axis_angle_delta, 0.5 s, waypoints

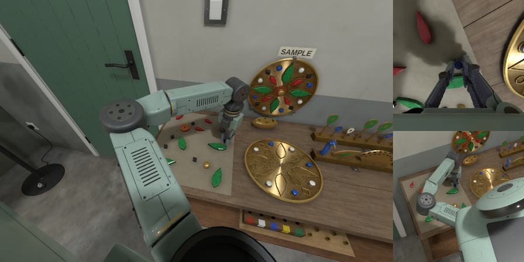R 708 98 807, 0 0 -100, -27 -96 0, 17. Base. Camera 231 33 1306, 65 29 -70, 41 -91 0

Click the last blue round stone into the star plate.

position: -0.2 -0.3 1.7; rotation: -0.31 0.57 -0.76 0.3; gripper: 0.8
base: 0.0 0.0 0.0
